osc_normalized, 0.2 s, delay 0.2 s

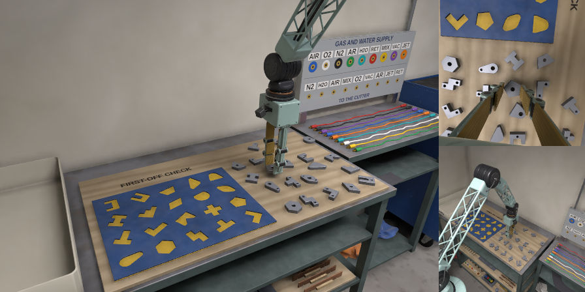R 47 -781 916, 0 0 -100, -13 -99 0, 48. Base. Camera 714 -21 1485, -45 -77 -45, -86 51 0

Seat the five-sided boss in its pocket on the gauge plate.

[0.218, 0.090, 0.026, 0.011, 0.007, 0.159, 0.55, 0.000, 0.000, 0.000]
